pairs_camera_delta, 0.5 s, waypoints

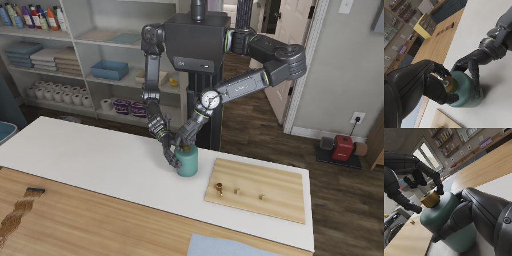R -27 104 961, 89 42 -17, -41 57 -72, 81, tips 12 -9 104, 17 92 103, 3 88 106, -10 88 103, -24 82 88. L -20 63 928, 4 77 63, 85 -36 38, 40, tips 13 -14 105, 20 -67 105, 5 -66 105, -7 -33 48, -18 -34 44. Base. Camera 755, -1 -79 -62

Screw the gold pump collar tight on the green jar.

R: position x=+1 y=+1 z=+0 rotation rx=+0.3 ry=-0.2 rz=+0.0 grip=-9 thumb thumb_x=+1 thumb_y=+33 thumb_z=+3 index index_x=+0 index_y=-14 index_z=+4 middle middle_x=+0 middle_y=-12 middle_z=+1 ring ring_x=+0 ring_y=-5 ring_z=+1 little little_x=+0 little_y=+0 little_z=+0 | L: position x=-2 y=-1 z=-4 rotation rx=-2.5 ry=-55.1 rz=-42.6 grip=-11 thumb thumb_x=+0 thumb_y=-5 thumb_z=+0 index index_x=+0 index_y=+6 index_z=+0 middle middle_x=+1 middle_y=+5 middle_z=+0 ring ring_x=-1 ring_y=+0 ring_z=+7 little little_x=+1 little_y=+1 little_z=+7 | base forward=+0 left=+0 turn_left=+0.0
